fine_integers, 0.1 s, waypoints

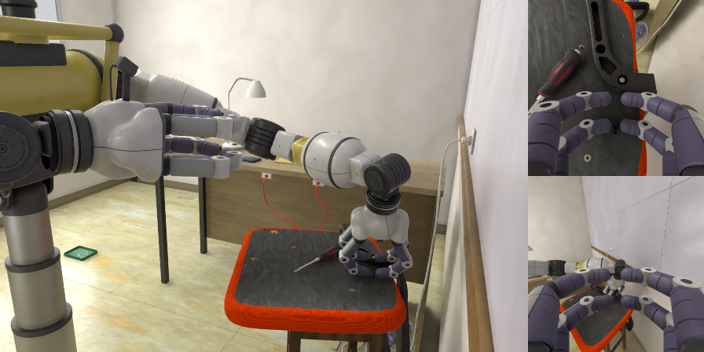R 612 -102 1146, 53 85 -7, 85 -53 -4, 18, tips 29 -22 211, 29 22 210, -29 22 210, -29 -22 210. L 855 377 691, -5 34 -94, 99 17 1, 17, tips 29 21 210, 29 -21 210, -29 -21 210, -29 21 210. Camera 888 -740 1274, -30 91 -28, 95 32 1
61170,-10209,114613,-16793,-8942,-15351,1836,2948,-2232,21074,2948,2164,21035,-2948,2164,21035,-2948,-2164,21035,85503,37682,69091,-18407,-21881,-3305,1687,2948,2128,21043,2948,-2119,21042,-2948,-2115,21042,-2948,2120,21017

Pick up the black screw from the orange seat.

61157,-10197,114642,-16789,-8942,-15351,1826,2948,-2291,21056,2948,2183,21055,-2948,2184,21055,-2948,-2183,21054,85432,37595,68523,-18612,-21738,-3331,1680,2948,2134,21069,2948,-2128,21034,-2948,-2127,21034,-2948,2172,21017
